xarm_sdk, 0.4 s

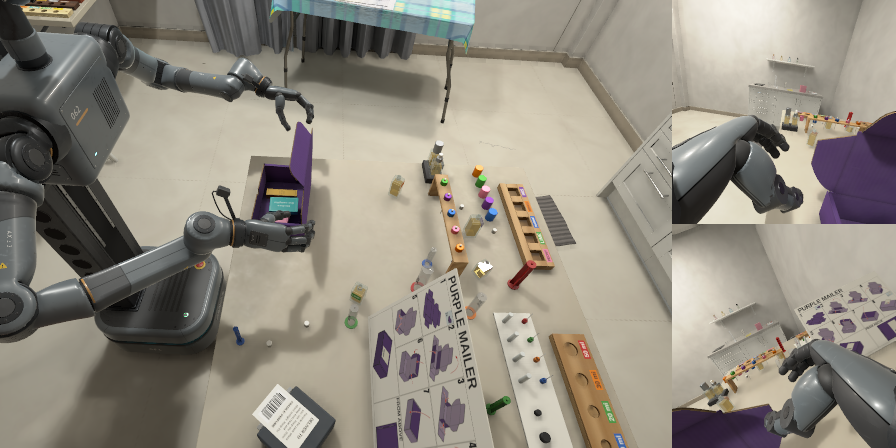R 620 -190 202, 52 73 -45, 84 -54 10, 55, tips 17 11 123, 27 83 125, 6 83 124, -16 83 121. L 585 226 163, 40 -64 -66, -91 -39 -18, 55, tips 16 -11 124, 27 -82 125, 6 -82 125, -16 -82 121. Base. Camera 684 -748 941, 3 60 -80, 100 3 6
right.set_servo_cartesian([620.2, -189.8, 202.1, 167.7, -62.7, 68.1])
right.set_gripper_position(490)
right.move_thumb(17.0, 11.1, 123.4)
right.move_index(26.8, 82.6, 124.8)
right.move_middle(5.6, 83.1, 124.3)
right.move_ring(-15.8, 83.2, 121.0)
left.set_servo_cartesian([585.0, 226.1, 163.1, -164.9, -47.3, -78.1])
left.set_gripper_position(483)
left.move_thumb(16.5, -11.0, 123.6)
left.move_index(26.7, -81.9, 124.7)
left.move_middle(5.6, -82.2, 124.6)
left.move_ring(-15.7, -82.2, 121.2)
base.move(0.0, 0.0, 0.0)

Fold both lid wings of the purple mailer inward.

right.set_servo_cartesian([631.3, -177.8, 177.5, 179.4, -70.1, 56.5])
right.move_thumb(17.1, 11.5, 123.4)
right.move_index(26.7, 82.1, 124.8)
right.move_middle(5.6, 82.5, 124.4)
right.move_ring(-15.8, 83.4, 121.0)
left.set_servo_cartesian([623.6, 214.9, 173.1, -177.7, -67.8, -57.6])
left.set_gripper_position(499)
left.move_thumb(16.6, -11.0, 123.6)
left.move_index(26.8, -83.1, 124.7)
left.move_middle(5.6, -83.3, 124.6)
left.move_ring(-15.7, -82.6, 121.2)
